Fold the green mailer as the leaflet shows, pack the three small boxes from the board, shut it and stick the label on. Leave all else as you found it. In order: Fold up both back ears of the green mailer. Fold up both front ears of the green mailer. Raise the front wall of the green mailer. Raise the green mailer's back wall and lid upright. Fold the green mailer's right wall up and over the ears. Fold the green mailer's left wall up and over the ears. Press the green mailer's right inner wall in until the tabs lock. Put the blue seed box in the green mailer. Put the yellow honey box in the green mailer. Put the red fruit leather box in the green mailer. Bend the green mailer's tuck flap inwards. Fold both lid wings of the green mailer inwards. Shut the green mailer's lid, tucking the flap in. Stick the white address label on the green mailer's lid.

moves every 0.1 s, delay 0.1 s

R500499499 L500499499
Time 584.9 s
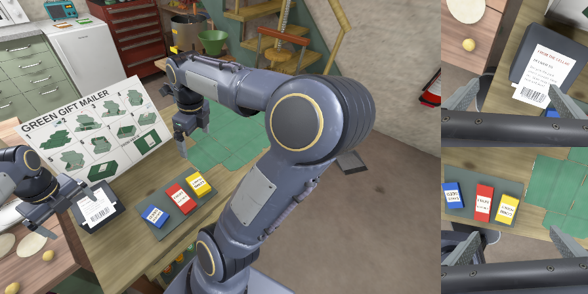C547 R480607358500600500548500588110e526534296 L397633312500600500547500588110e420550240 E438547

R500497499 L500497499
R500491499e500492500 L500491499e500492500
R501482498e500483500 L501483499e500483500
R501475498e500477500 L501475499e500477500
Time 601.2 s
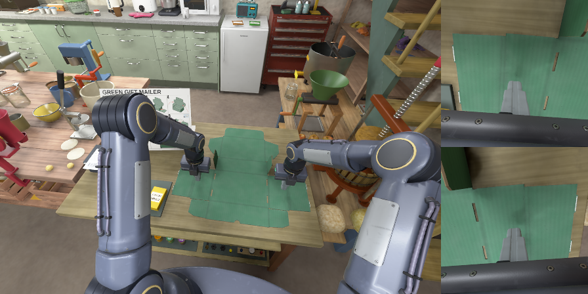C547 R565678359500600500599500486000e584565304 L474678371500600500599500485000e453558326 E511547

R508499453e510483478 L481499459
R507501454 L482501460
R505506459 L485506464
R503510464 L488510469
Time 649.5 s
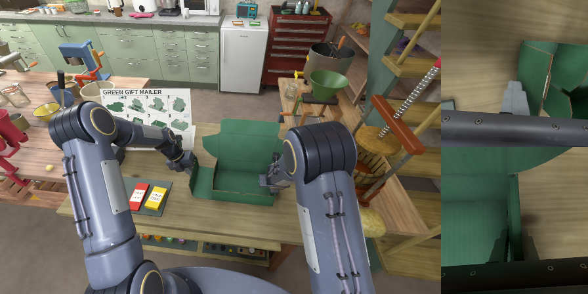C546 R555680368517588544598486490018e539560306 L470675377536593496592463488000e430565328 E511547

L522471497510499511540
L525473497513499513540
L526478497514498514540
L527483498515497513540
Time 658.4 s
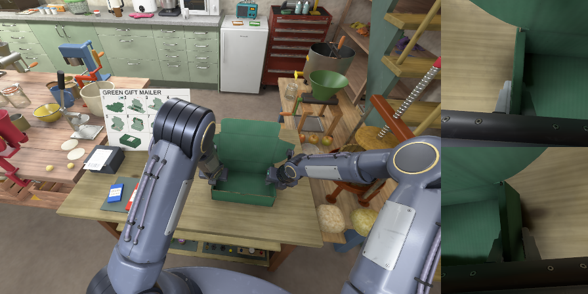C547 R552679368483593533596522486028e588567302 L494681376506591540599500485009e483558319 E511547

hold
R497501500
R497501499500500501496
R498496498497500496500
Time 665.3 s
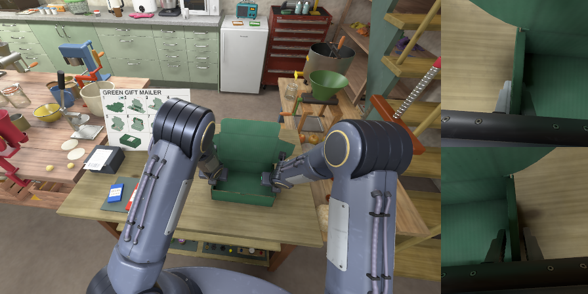C546 R553679367505590542599501486027e556557305 L494681377506591540599500485009e483558319 E511547

hold
hold
R499499500
hold
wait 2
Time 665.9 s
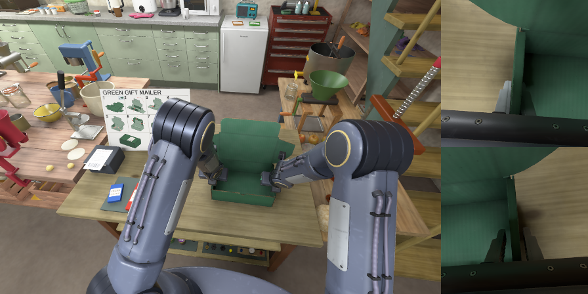C546 R552678367505590542599501485027e556557305 L494681377506591540599500485009e482558319 E511547

R501501499500500499491
R502502498499500499482
hold
hold
R499500499
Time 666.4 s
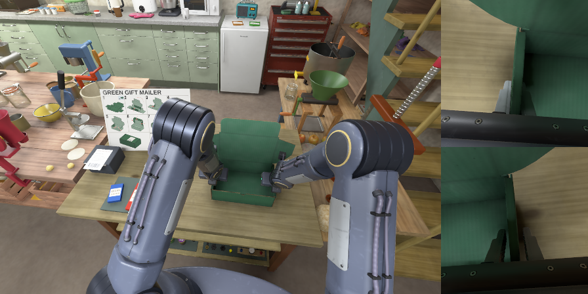C546 R553679367506591542599500485020e556557305 L494681377506591540599500485009e482558319 E511547

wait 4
R499501499
R499505499
R500511499
R500516499
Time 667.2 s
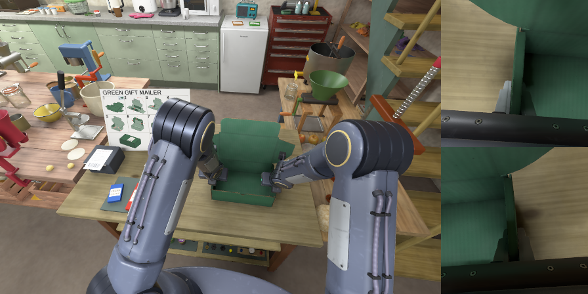C546 R553679367506591542599500486010e556557305 L494681377506591540599500485009e482558319 E511547

R500517499
hold
R500513500
hold
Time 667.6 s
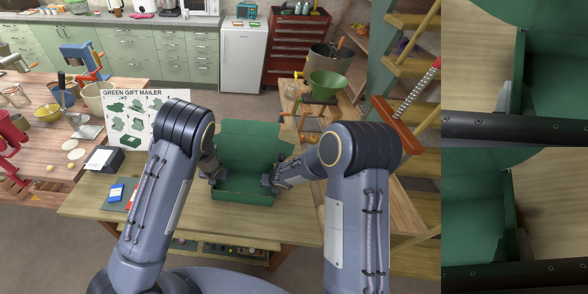C546 R553682367506591541599500486010e556559307 L494682377506591540599500485009e483558320 E511547

hold
hold
R500508501502500500512
R500503501e479501502
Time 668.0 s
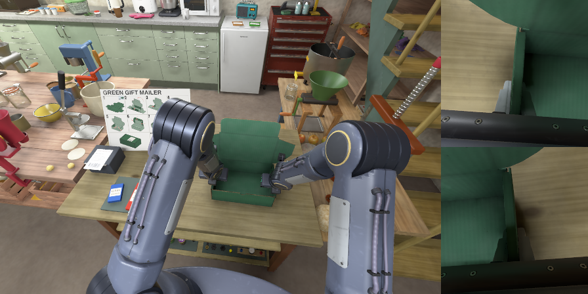C546 R553682367506591540599500486010e558559307 L494682377506591540599500485009e483558320 E511547

R500499501e485498500
R500494501e494496497
R500487502500500500500e519497494
R501480504496500500500
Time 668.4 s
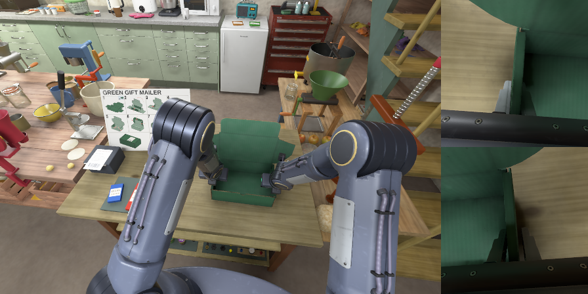C546 R553681366505592540599500486022e560559306 L494681377506591540599500485009e482558319 E511547

R502476504493500500500
R501477501492500500500
R500479498490500498500
R499481495489500496500
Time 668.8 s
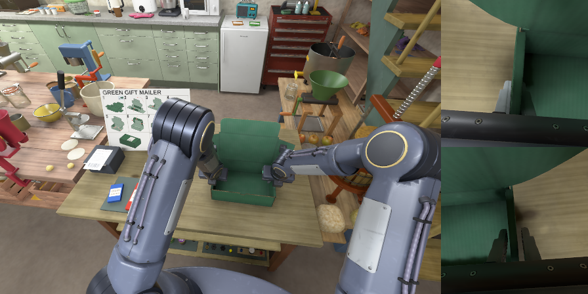C546 R553673367505595532599499485022e573558302 L494681377506591540599500485009e482558319 E511547

R498484492487501493500
R498487490488501492500
R498493493492500494500
hold
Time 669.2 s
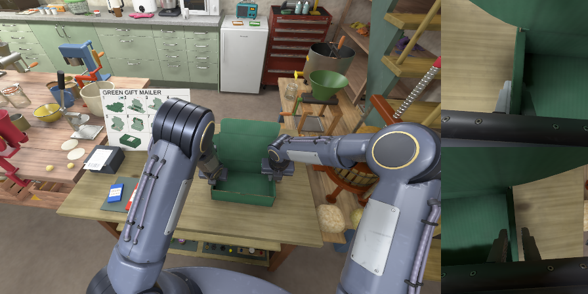C546 R553666365513598516598489486022e573558302 L494681376506591540599500485009e482558319 E511547

R500500499
R500499499500500500478
hold
hold
hold
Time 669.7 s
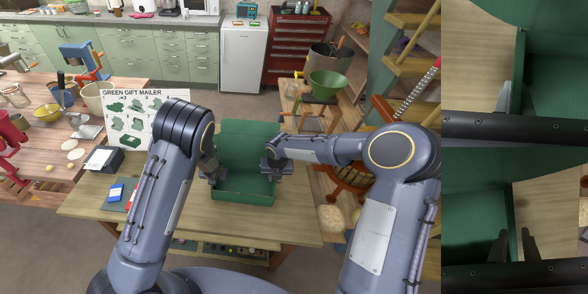C546 R553665364516598513598486486022e572558302 L494681376506591540599500485009e482558319 E511547

hold
hold
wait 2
R501500500500500499500
hold
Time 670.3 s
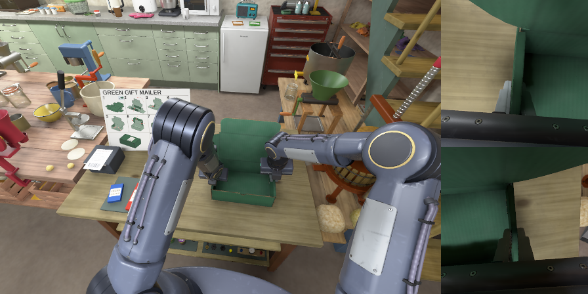C546 R553665364515598513598487486009e573558303 L494681377506591540599500485009e482558319 E511547

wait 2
R501499500500500500500
R501499500501500504500
R501499500502500509500
R501499499502500512500
R501499499502500512500
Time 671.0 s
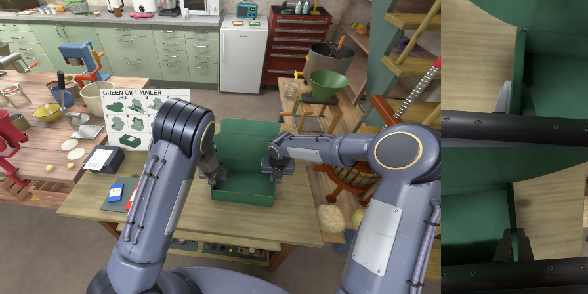C546 R553665364509599514599493486009e576558301 L494681377506591540599500485009e483558319 E511547

R501499499502500513500
R500499500502500513500
R500499500502501513500
R500499499502501513500
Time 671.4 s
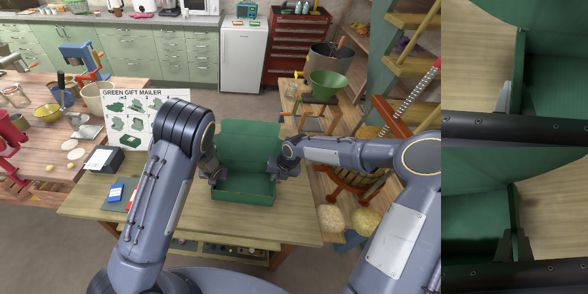C546 R553665364490598517598512487009e586560298 L494681377506591540599500485009e482558319 E511547

R500499499502501513500
R500499499502501513500
R500499500502501513500
R499499500501501513500
